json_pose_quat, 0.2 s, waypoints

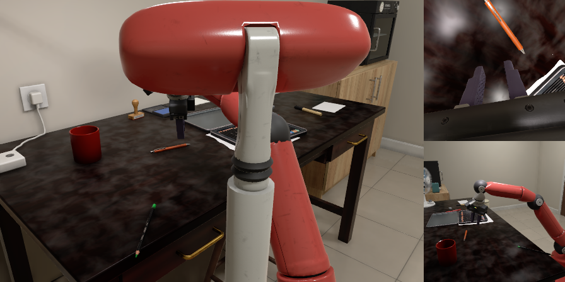R 573 270 83, 24 -3 -97, 97 1 24, 30. Camera -387 211 435, 93 -3 -37, -3 -100 1
{"arm": {"position": [0.573, 0.270, 0.083], "rotation": [0.096, 0.700, 0.704, 0.076], "gripper": 0.030}}

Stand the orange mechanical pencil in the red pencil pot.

{"arm": {"position": [0.586, 0.298, 0.078], "rotation": [0.115, 0.639, 0.756, 0.078]}}
